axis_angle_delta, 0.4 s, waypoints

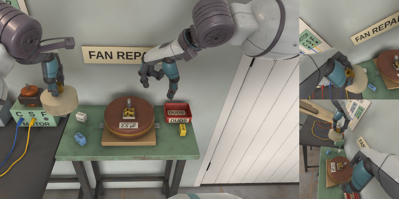R 574 218 1048, 0 -1 -100, 59 81 -1, 44, tips 22 13 154, 22 101 155, 8 54 93. L 571 523 1051, 0 0 -100, -97 -25 0, 22, tips 19 -37 152, 34 -80 154, 9 -78 153. Base. Camera 75 273 1432, 75 -5 -65, -3 -100 4

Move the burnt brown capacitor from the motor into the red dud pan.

right position: 3.3 7.9 -5.0; rotation: 0.02 0.01 1.00 31.6; gripper: 3.9; thumb: 0.0 0.4 0.0; index: 0.0 -0.2 0.0; middle: 0.0 0.0 0.0
left position: 0.1 0.0 -0.1; rotation: 0.43 -0.35 0.83 0.4; gripper: 0.7; thumb: 0.3 -2.2 -0.7; index: -0.2 1.3 -0.4; middle: 0.0 0.8 -0.3
base: 0.0 0.0 0.0
